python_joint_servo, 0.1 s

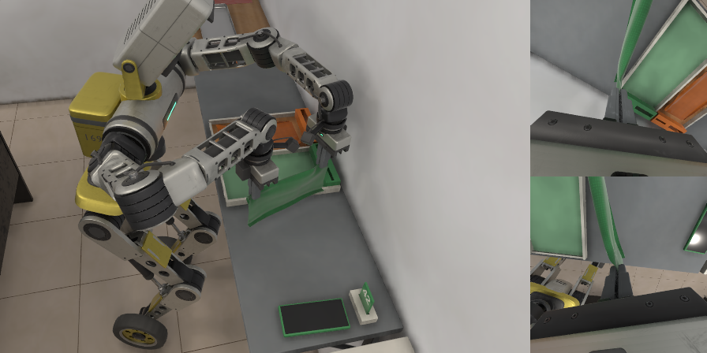R joints 136 44 -116 116 -58 85 20, 362 -171 1020, 1 0 -100, 67 -74 1, 2. L joints 112 -3 -99 50 -67 96 -85, 513 -33 1020, 0 0 -100, -68 74 0, 2. Torso joints 333. Base. Camera 453 -880 1845, -7 68 -73, 99 16 6
right.servo_j([2.382, 0.771, -2.029, 2.017, -1.012, 1.479, 0.350])
right.gripper.move(0.002)
left.servo_j([1.947, -0.060, -1.736, 0.873, -1.163, 1.671, -1.476])
left.gripper.move(0.002)
torso.move(0.333)
base.move(0.000, 0.000, 0.000)

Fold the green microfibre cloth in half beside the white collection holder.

right.servo_j([2.404, 0.690, -2.032, 2.067, -0.970, 1.405, 0.604])
right.gripper.move(0.000)
left.servo_j([1.930, -0.049, -1.728, 0.876, -1.184, 1.668, -1.649])
left.gripper.move(0.000)
